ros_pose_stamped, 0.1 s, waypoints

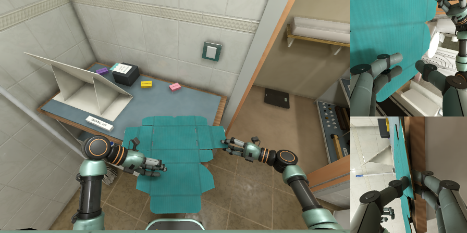R 470 -225 17, 48 84 -24, -12 -21 -97, 0, tips 0 -6 145, 12 8 146, -12 8 146. L 324 55 86, -5 -75 -66, -5 -66 75, 20, tips 0 19 146, 12 -18 147, -12 -17 147. Base. Head 0 52. Camera 127 -1 657, 61 0 -79, 0 -100 0
right_pose: {position: {x: 0.4702, y: -0.2251, z: 0.0175}, orientation: {x: -0.762, y: 0.200, z: -0.158, w: 0.595}}
right_gripper: {position: 0.0000}
right_thumb: {thumb_x: 0.0000, thumb_y: -0.0060, thumb_z: 0.1448}
right_index: {index_x: 0.0115, index_y: 0.0084, index_z: 0.1457}
right_middle: {middle_x: -0.0115, middle_y: 0.0085, middle_z: 0.1464}
left_pose: {position: {x: 0.3243, y: 0.0552, z: 0.0858}, orientation: {x: 0.910, y: -0.033, z: -0.014, w: 0.413}}
left_gripper: {position: 0.0196}
left_thumb: {thumb_x: 0.0000, thumb_y: 0.0191, thumb_z: 0.1457}
left_index: {index_x: 0.0115, index_y: -0.0176, index_z: 0.1465}
left_middle: {middle_x: -0.0115, middle_y: -0.0175, middle_z: 0.1467}
base: {forward: 0.0000, left: 0.0000, turn_left: 0.000}
head: {pan: -0.002, tilt: 0.908}

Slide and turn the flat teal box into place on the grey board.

right_pose: {position: {x: 0.4602, y: -0.2451, z: 0.0225}, orientation: {x: -0.763, y: 0.199, z: -0.156, w: 0.595}}
right_gripper: {position: 0.0031}
right_thumb: {thumb_x: 0.0000, thumb_y: -0.0094, thumb_z: 0.1447}
right_index: {index_x: 0.0115, index_y: 0.0122, index_z: 0.1455}
right_middle: {middle_x: -0.0115, middle_y: 0.0123, middle_z: 0.1464}
left_pose: {position: {x: 0.3223, y: 0.0532, z: 0.0838}, orientation: {x: 0.910, y: -0.034, z: -0.014, w: 0.413}}
left_gripper: {position: 0.0202}
left_thumb: {thumb_x: 0.0000, thumb_y: 0.0194, thumb_z: 0.1458}
left_index: {index_x: 0.0115, index_y: -0.0180, index_z: 0.1466}
left_middle: {middle_x: -0.0115, middle_y: -0.0182, middle_z: 0.1467}
base: {forward: 0.0003, left: -0.0003, turn_left: 0.000}
head: {pan: 0.004, tilt: 0.906}
